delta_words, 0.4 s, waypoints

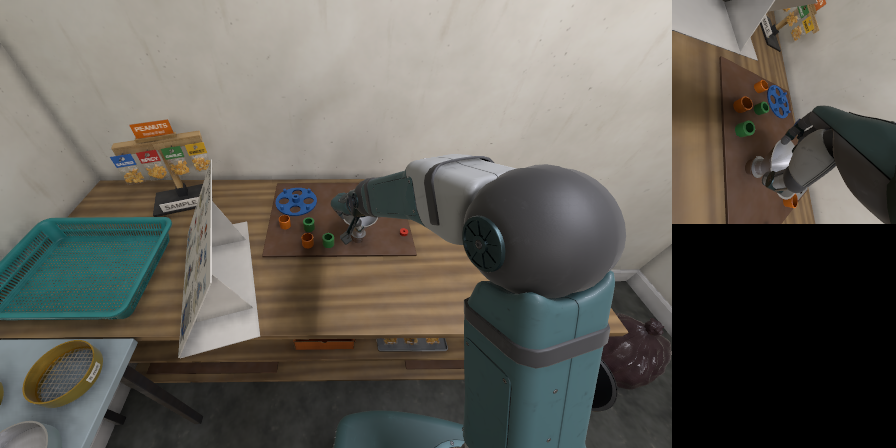R 40 569 555, 25 94 23, -64 -2 77, 33, tips 15 14 124, 15 80 126, 7 43 74. Base. Camera 729, 0 72 69, 100 0 0

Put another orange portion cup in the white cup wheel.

R left 135 down 74 away 42 tipaway 1 ccw 13 tipright 2 open 1t500500500i500500500m500500500 B500500500
